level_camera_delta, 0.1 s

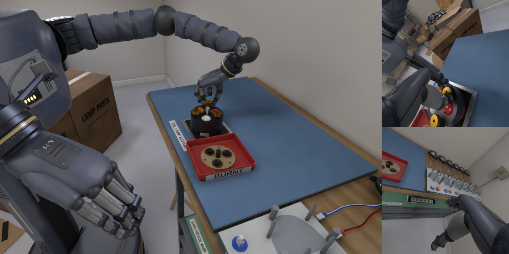R -132 289 195, 0 100 0, 98 0 -18, 96, tips 15 -12 123, 21 106 124, 4 106 125, -13 107 122, -28 104 102. L 68 392 690, 0 100 -1, 95 0 -30, 19, tips 16 -30 125, 25 -63 126, 6 -64 126, -10 -42 56, -22 -41 51. Base. Camera 497, 1 59 81, 100 -1 0

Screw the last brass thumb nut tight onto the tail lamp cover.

R500500500 L500500501500475500504t500502499i500497499m500497499r500500500l501500500 B500500500
